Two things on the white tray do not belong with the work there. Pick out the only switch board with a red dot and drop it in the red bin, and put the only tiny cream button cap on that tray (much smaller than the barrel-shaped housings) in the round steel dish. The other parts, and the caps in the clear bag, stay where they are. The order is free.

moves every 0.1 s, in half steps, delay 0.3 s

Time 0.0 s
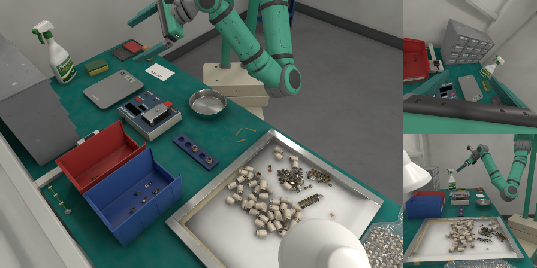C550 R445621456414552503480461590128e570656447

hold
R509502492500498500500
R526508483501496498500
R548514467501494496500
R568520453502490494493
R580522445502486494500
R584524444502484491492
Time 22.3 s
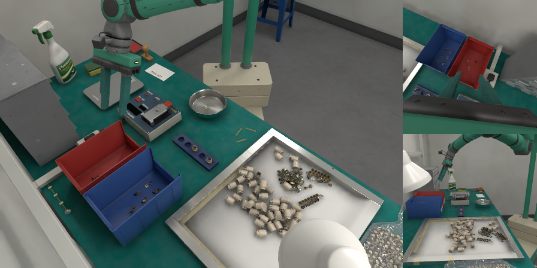C550 R435644401479589460411500546055e542553417

hold
R504498493
R505498491
hold
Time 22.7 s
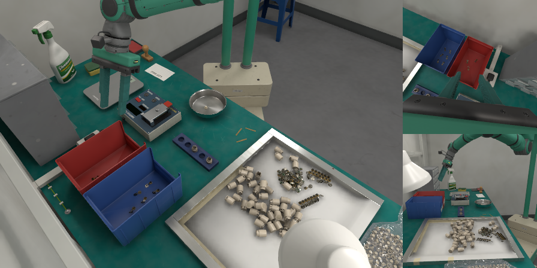C550 R434644402479589460411500546055e541553417

hold
R497500503
hold
hold
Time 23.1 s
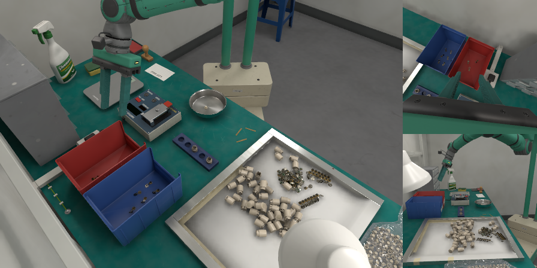C550 R435644400479589460411500546055e542553417

R501500498
hold
hold
hold
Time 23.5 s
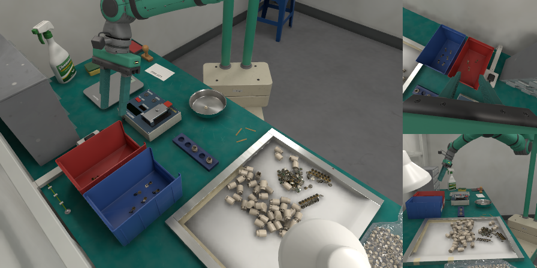C550 R435644401479589460411500546055e542553417

hold
hold
hold
hold
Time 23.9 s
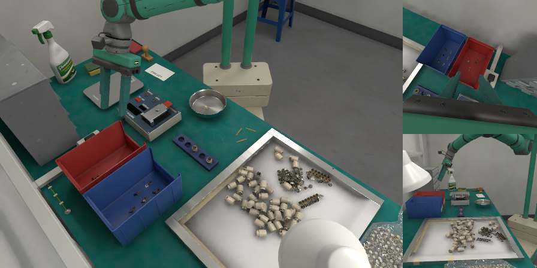C550 R435644400479589460411500546055e542553417

hold
hold
hold
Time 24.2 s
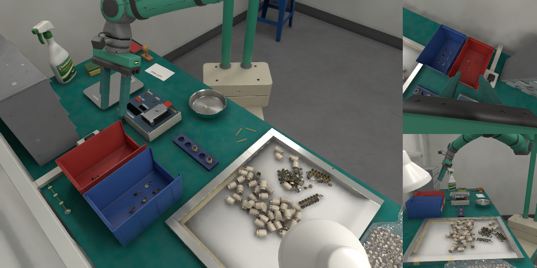C550 R435644400479589460411500546055e542553417

hold
hold
R502498501
R500500500
hold
hold
R499500502
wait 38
R500498500
hold
R503500497
hold
hold
hold
hold
hold
hold
hold
hold
hold
hold
hold
hold
hold
hold
hold
hold
hold
hold
hold
R499500502
hold
hold
hold
hold
R500498500
hold
R500500500
hold
hold
hold
hold
hold
hold
hold
hold
hold
hold
hold
hold
hold
hold
hold
hold
hold
hold
hold
hold
hold
hold
R500498500
hold
R500500500
R501500498
hold
hold
hold
hold
hold
hold
hold
hold
hold
hold
hold
hold
hold
hold
hold
hold
hold
hold
hold
hold
hold
hold
R499500502
R497500503
done
